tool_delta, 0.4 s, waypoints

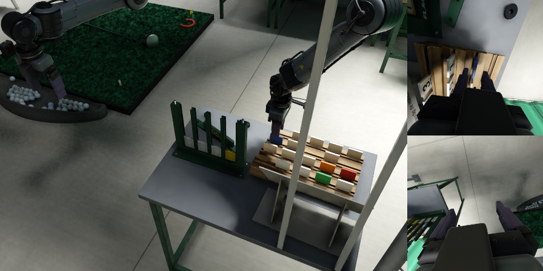R -512 665 858, 0 100 0, -90 0 43, 94. L 213 923 902, 0 100 0, 47 0 88, 32. Base. Camera 1022, -4 72 69, 100 6 0

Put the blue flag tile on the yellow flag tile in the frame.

L500500516500500500500 B500500500
